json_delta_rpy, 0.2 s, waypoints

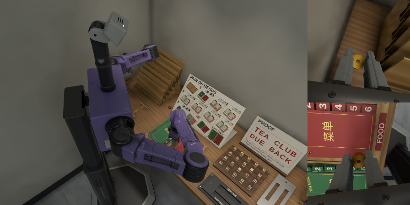R 364 -97 125, 1 -3 -100, -76 -66 1, 24. L 238 639 111, 60 37 -71, 56 -83 4, 22. Base. Camera 67 -757 1177, 17 68 -72, 97 -24 0

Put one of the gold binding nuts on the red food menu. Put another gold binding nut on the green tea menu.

{"right": {"position": {"x": -8.3, "y": 25.7, "z": -30.6}, "rotation": {"roll": 1.4, "pitch": 0.3, "yaw": 4.5}, "grip": 0.17}, "left": {"position": {"x": -2.6, "y": -6.3, "z": 20.1}, "rotation": {"roll": -4.3, "pitch": -1.7, "yaw": 11.8}, "grip": 0.17}, "base": {"forward": 0.0, "left": -0.1, "turn_left": 0.0}}
